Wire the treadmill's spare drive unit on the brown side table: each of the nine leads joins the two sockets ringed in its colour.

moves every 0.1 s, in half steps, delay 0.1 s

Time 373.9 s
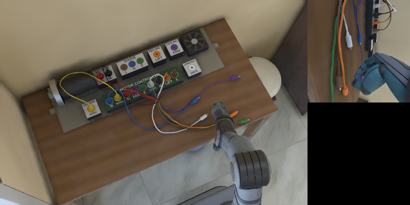C570 R562849369553576538442500581000t514533590i516543591m506537561e556743294

Rm500500497
hold
R508496497498498500500t500497504i499503504m500500499
R515490492496496501500t501482513i497519513m500500502
R522484487494494499500t499469514i496535514
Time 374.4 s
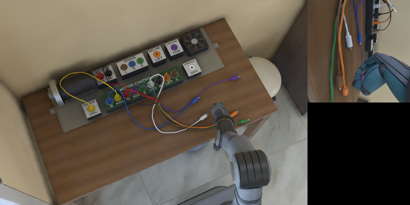C570 R562849369552576538441500581000t514531593i515544594m506537558e556743293

R526482484490490499500t500469509
R526482484488486500500t498479502i500521501m500500503
R526482484486484498500
R526482484486484498500
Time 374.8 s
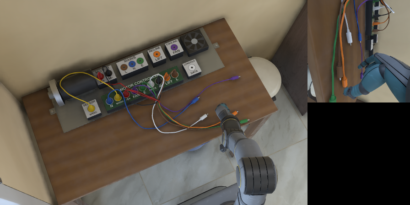C570 R566846366550578537436504577046t513499605i512579606m506536561e560740288

R528482482486484498500
R526482484486484498500
R528482484484484498500
R528482486486484498500
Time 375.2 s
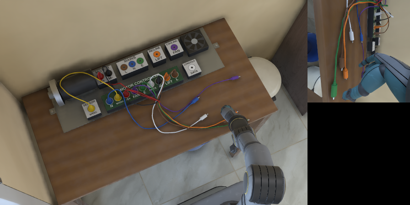C570 R570843364548581535430511570049t513497604i513581605m506536562e563739282

R530484484483484496500
R530490484485484496500
R532500481483484496500
R530510482486486498500
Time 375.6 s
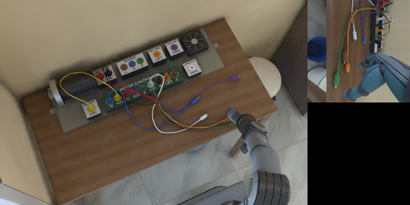C570 R575841361546583532424518562049t513497604i513581605m506536562e565738279

R528518484488490500500
R524524486
R519528489
R513532494
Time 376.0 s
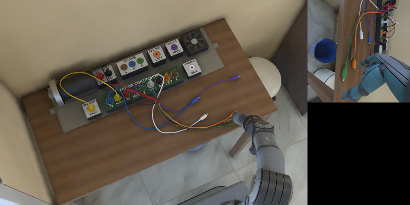C570 R580844358544584530421522557049t513497604i513581605m506536562e566739282

R508536497
R499534506
R492528515
R486518526
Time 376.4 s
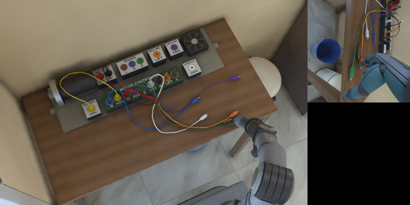C570 R581849358544585530421522557049t513497604i513581605m506536562e568741287

R481510533
R477504538
R475502540
R473500540
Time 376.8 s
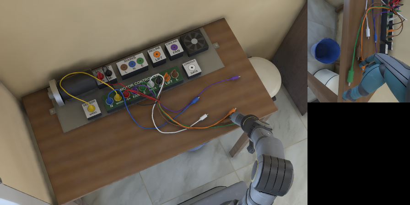C570 R578851363545585530421522557049t513497604i513581605m506536562e568742291

R473500538e505508520
R473500536
R477498534i500501500
R483488523
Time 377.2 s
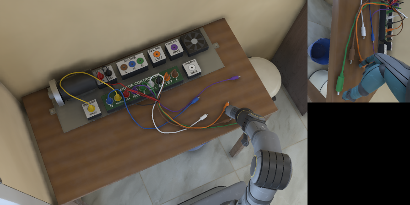C570 R573851369544585529421522557049t513497604i513581605m506536562e569744295

R493474507
R504462487
R514460468
R521468452
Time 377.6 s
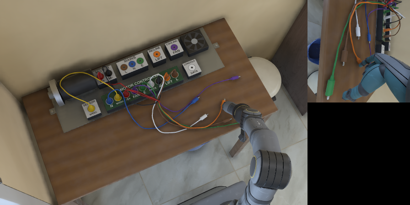C570 R572847370544584530420522557049t513497604i513582605m506536562e567742290

R526482440
R525496438
R526506440
R520516455
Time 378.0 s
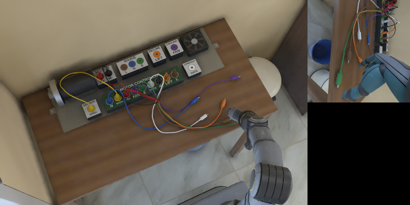C570 R577844359544584530420522557049t513497604i513582605m506536562e566739282

R514526470
R506530487
R501532496
R494526499
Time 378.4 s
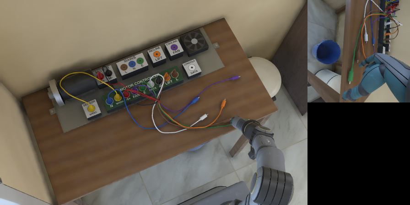C570 R578849355544585530420522557049t513497604i513582605m506536562e567739283

R484518498
R475510497
R469504498
R468502501
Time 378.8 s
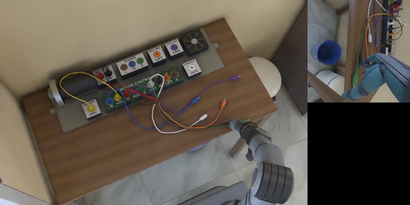C570 R576851355545584530421522557049t513497604i513582605m506536562e567740285

R468500505
R474500514
R479500521
R486498518
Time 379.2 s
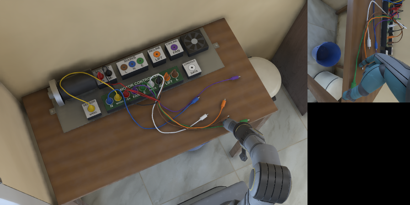C570 R570851356545584530421522557049t513497604i513582605m506536562e566740286

R495494509
R500478500500498500500
R503464495
R503466495
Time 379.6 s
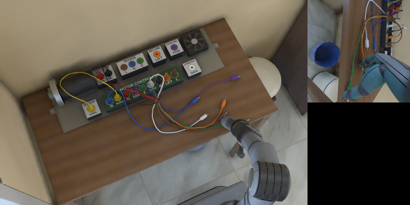C570 R570850357544585530420522556049t513497604i513582605m506536562e565739284

hold
hold
R500498502
hold
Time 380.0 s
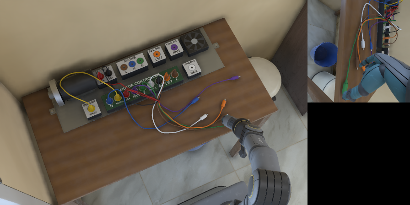C570 R570846356544584530420522556049t513497604i513582605m506536562e565739281

hold
hold
hold
hold
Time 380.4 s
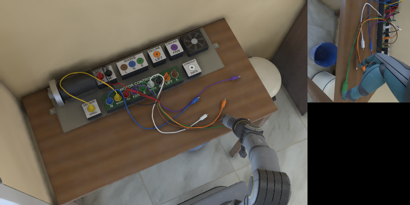C570 R570846357544584530420522556049t513497604i513582605m506536562e565739281

hold
hold
R493494505502504500500t500502498i500496495
R485488510504506499500t500507494i500490489
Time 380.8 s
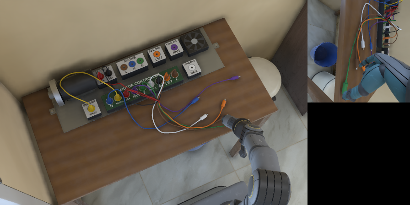C570 R570846357545584530421522557046t513499603i513578603m506536562e565739281

R480488513508512501500t500512487i500489487
R480492513512516500500t500511488i500490490
R482496513514520502500t500510492i501490496
R481498511516522502500t500509497i501490499
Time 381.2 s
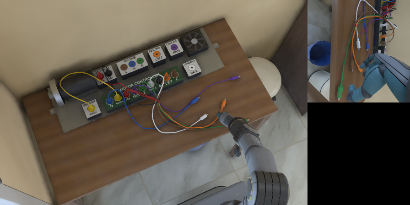C570 R567844359546583531425518564027t513511591i513566592m506536562e563738280

R482498513518526501500t502512499i501495500
R482498515520530501500i501495500
R482498515522534501500t500501500i500498499
R480498515522536501500t499493500i500499500
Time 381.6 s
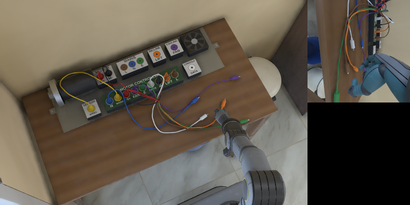C570 R563844361550580533436509576013t514522591i514558592m506536562e561739282

R478500515520532501500t499497500i500497500
R478500515516526500500t500503499
Rt500504500
Rt501504500
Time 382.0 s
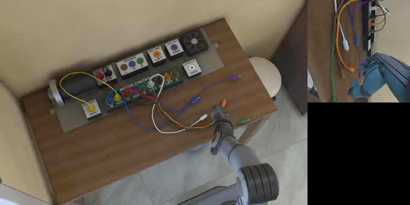C570 R560844363555577533448501586013t514520590i514556592m506536562e558740285

Rt501503499i501496498m500500499
Rt500499500i500501500m499500500
Rt500500499i500499500
Rt500499500i499504501
R506498501498498500500t500494500i499508500
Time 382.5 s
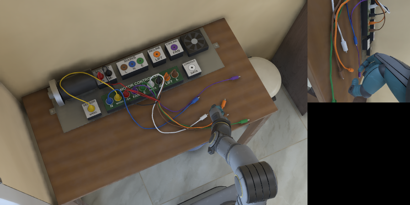C570 R560844363556577533449500586012t514522590i515555591m505536562e558740285

R516494502494496499500t498489501i498513500
R526490500487492496500t499484505i499516505
R530488500481486495500t499484510i499518512m501500500
R532490499477484493500t500486513i500512513
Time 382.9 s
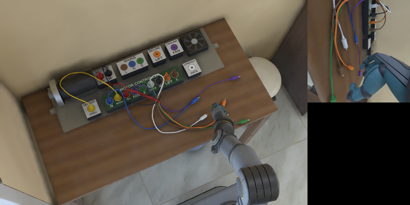C570 R563842363556577530446506584036t513506595i513574598m505536562e559739283

R533494501475484494500t500491509
R531504502477484493500i500502502
R524514501481486493500
R518522499487490494500i500501500
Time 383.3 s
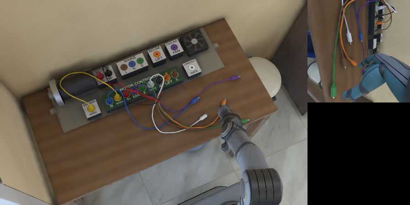C570 R568843363556579525438520576049t513498605i513581605m506537562e560739283

R510528501
R506532501
R502534502
R494532499
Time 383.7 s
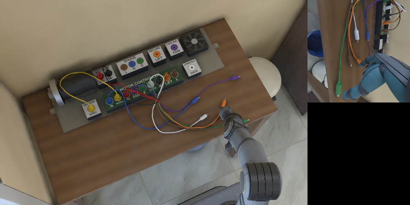C570 R569848363557578524438523575049t513498604i513582605m506537562e561740287

R487528496
R477518493
R470510490
R464502491
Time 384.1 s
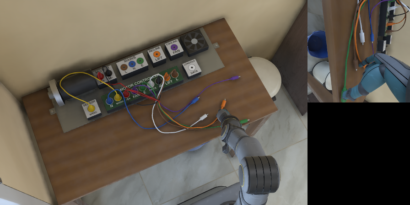C570 R566851362557579524438522575049t513498604i513581605m506537562e560741290

R463500495
R464500501
R467500509
R477498509
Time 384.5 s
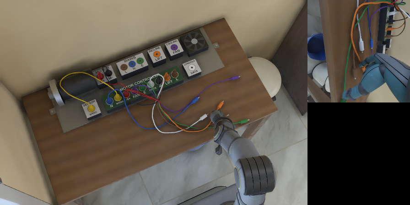C570 R560851362557579524437522575049t513497604i513581605m506537562e557741290

R493494505
R504480499
R511464494
R509462495
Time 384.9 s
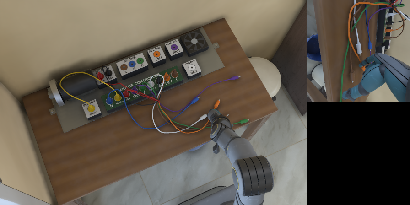C570 R560849362557578524437522575049t513497604i513581605m506537562e557741288

hold
hold
R500498500
hold
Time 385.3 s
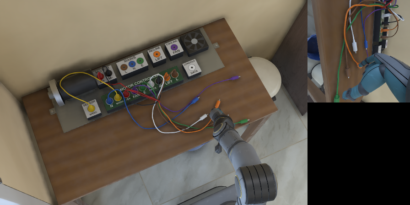C570 R560846361557579524437522575049t513497604i513581605m506537562e557740284

hold
hold
R503502504502502502500t500501498i500497496
R503506508505504503500t500506494i500491489
R503508510511508505500t500512486i500489486
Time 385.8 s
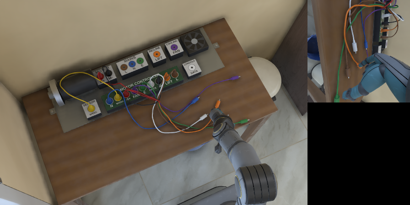C570 R560846362557579524438521576044t513500603i513576602m506537562e558740285

R503508510515510504500t500511488i501490490
R501508510519512505500t500510492i501490496
R499508508519512507500t500509497i501490499
R501508510521512507500t501512499i501492500
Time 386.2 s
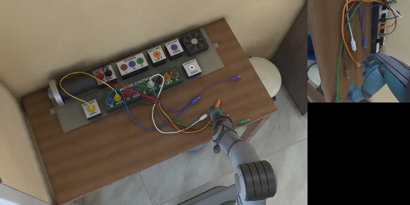C570 R561847363556578528442514580026t513512591i514564592m506537562e558741288

R501508510519510507500i501495499
R501508510517510506500t500501500i500499499
R501510508513508504500t500499499i501495498m500500499
R501516506508504503500t500496500i500498501m499500500
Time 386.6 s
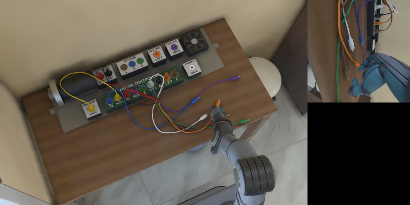C570 R561849365555577533447502585014t514520591i514557591m506537562e557742291

R501524504t500502500i500498501
R502530502t500502500i500499500
R500532502t501507498i501494497m500500498
R500530500t501502500i500501500m501500500
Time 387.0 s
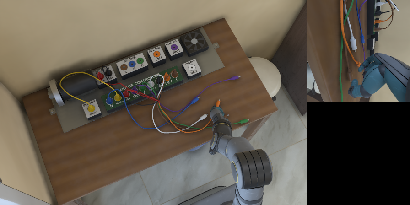C570 R561852365555577534448500585012t514521591i515555591m505536562e556744296

R500526500t500503499i500497499
Rt500499501i499503502
Rm500500501
R500502502
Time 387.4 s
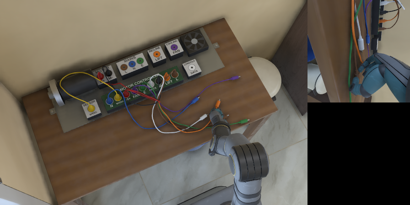C570 R561856365555577534448500585009t514524590i515554591m506536562e556746299

hold
Ri500501500
hold
Rt500504500i500495500
R502500500
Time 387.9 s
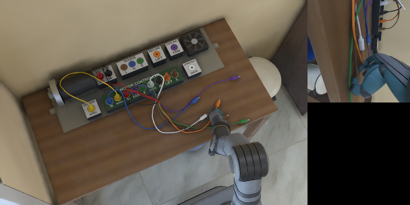C570 R561856365555577534448500585009t514524590i515555591m506536562e556746299

hold
R502500500t501503500i501495500
Rt500502500i500495500
Rt500498500i500499500
